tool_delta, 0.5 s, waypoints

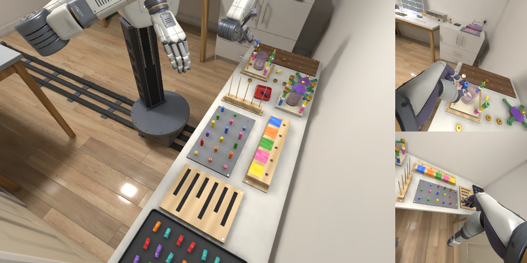R -54 428 601, 0 100 0, 61 0 -79, 96, tips 15 -12 123, 21 106 124, 4 106 125, -13 107 122, -28 104 102. L 284 553 909, 75 66 5, 7 0 -100, 2, tips 15 -34 124, 16 -58 125, 7 -44 67, -10 -42 60, -21 -41 54. Base. Camera 1517, 3 81 58, 100 -4 0

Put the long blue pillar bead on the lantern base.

R500500500 L483504505492507507498t500497499i500502499m500500500r500500500l501500500 B500500500
